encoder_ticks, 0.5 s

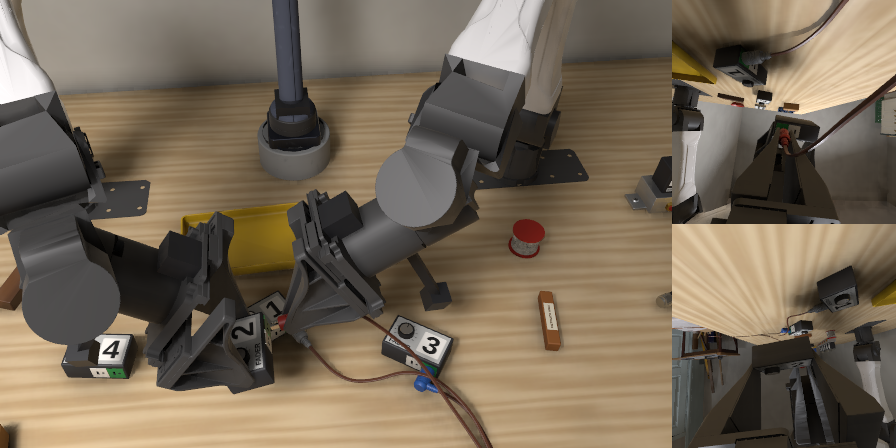R joints 20 8 112 33 40 -60, 376 -72 95, 1 82 -58, -100 -2 -5, 64. L joints 35 7 119 7 49 -35, 353 -19 101, 8 -86 -51, 100 5 6, 13. Camera 709 -21 593, -69 8 -72, 11 99 0
2278,2137,3326,2421,2508,1370,64,2446,2125,3397,2128,2601,1647,13

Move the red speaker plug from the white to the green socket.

2279,2137,3326,2422,2510,1368,54,2448,2133,3389,2129,2601,1647,3
